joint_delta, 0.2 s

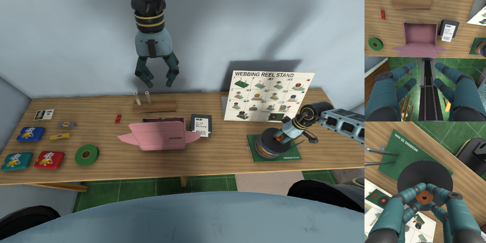R joints 25 80 -61 88 -100 54 66, 364 -501 952, 1 -1 -100, -53 85 -1, 0, tips 21 -5 131, 19 8 131, -19 7 131, -19 -11 129. L joints 135 9 -129 87 -35 76 -40, 442 30 1296, -12 0 -99, -3 -100 0, 36, tips 18 26 131, 19 -26 131, -19 -26 131, -19 26 131. Torso joints 922. Base. Camera 120 -8 1605, 49 -4 -87, -9 -100 0

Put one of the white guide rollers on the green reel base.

R496502505501500500639500t498516491i500476487m500475485r500519490 L500500500501500500501501t500500500i500500500m500499500r500501500 B500500500
